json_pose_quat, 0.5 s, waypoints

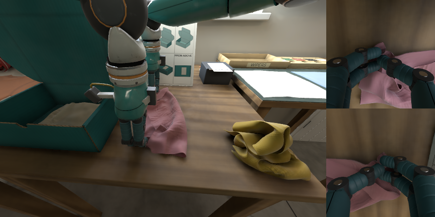R 597 -66 15, 0 0 -100, 96 -28 0, 0, tips 0 -3 140, 12 7 143, -12 2 142. L 374 -1 16, 0 1 -100, 96 -28 0, 0, tips 0 3 140, 12 -7 144, -12 -7 143. Base. Head -12 38. Camera 190 -18 240, 77 -16 -61, -21 -98 0
{"right": {"position": [0.597, -0.066, 0.015], "rotation": [0.001, -0.801, -0.599, 0.000], "gripper": 0.000, "thumb": [0.000, -0.003, 0.140], "index": [0.012, 0.007, 0.143], "middle": [-0.012, 0.002, 0.142]}, "left": {"position": [0.374, -0.001, 0.016], "rotation": [0.002, -0.801, -0.599, -0.003], "gripper": 0.000, "thumb": [0.000, 0.003, 0.140], "index": [0.012, -0.007, 0.144], "middle": [-0.012, -0.007, 0.143]}, "base": [0.000, 0.000, 0.000], "head": [-0.210, 0.662]}

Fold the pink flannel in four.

{"right": {"position": [0.594, -0.065, 0.015], "thumb": [0.000, 0.010, 0.135], "index": [0.012, -0.008, 0.139], "middle": [-0.012, -0.007, 0.139]}, "left": {"position": [0.376, -0.001, 0.015], "thumb": [0.000, -0.010, 0.134], "index": [0.012, 0.007, 0.139], "middle": [-0.012, 0.005, 0.139]}}
